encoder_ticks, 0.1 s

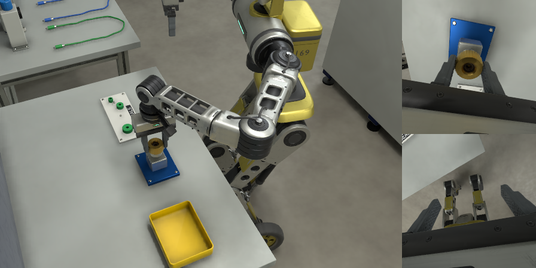R joints 97 33 -61 117 -68 115 -89, 323 -112 233, 0 0 -100, 0 -100 0, 110. L joints 102 64 -97 108 -84 91 -34, 418 295 97, 0 0 -100, 98 21 0, 46. Torso joints 375. Base. Camera 456 1141 1054, -13 -67 -73, -99 17 2
3154,2421,1351,3376,1272,3362,1030,110,3206,2773,939,3277,1090,3087,1664,46,375,0,0,2048

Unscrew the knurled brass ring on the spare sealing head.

3150,2422,1349,3380,1268,3359,1030,110,3202,2773,939,3278,1087,3084,1975,35,378,0,0,2048
